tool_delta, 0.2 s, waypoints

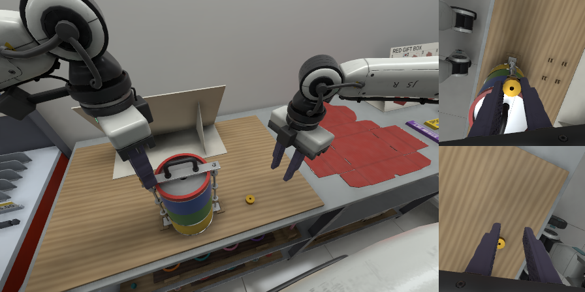R 171 393 300, 0 100 1, 53 0 -85, 36. L -148 297 213, 0 100 0, -65 0 76, 27. Base. Head -21 45. Camera 533, 0 71 71, 100 0 0

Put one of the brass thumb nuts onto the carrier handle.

R500500500 L499501502500500500515 E500500
